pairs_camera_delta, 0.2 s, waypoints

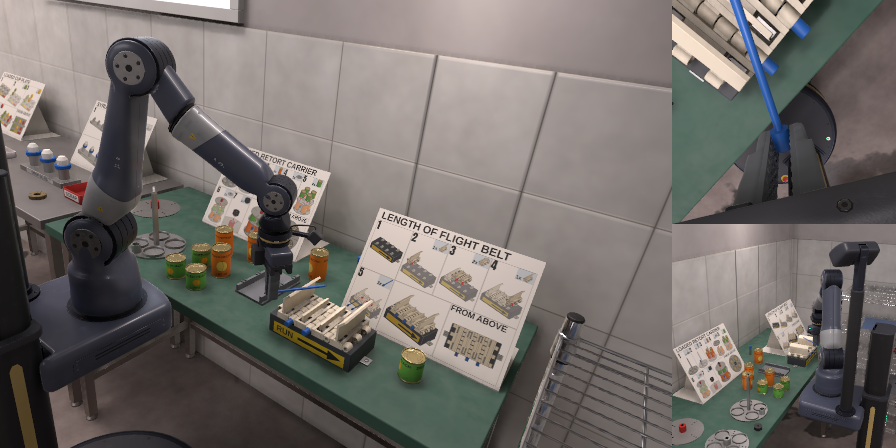R -140 146 998, -11 91 40, 40 41 -82, 13. Base. Camera 693, 11 -91 -39

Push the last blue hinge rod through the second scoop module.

position x=+11 y=+36 z=-51 rotation rx=+0.7 ry=-9.1 rz=-4.1 grip=-12 | base forward=+0 left=+0 turn_left=+0.0
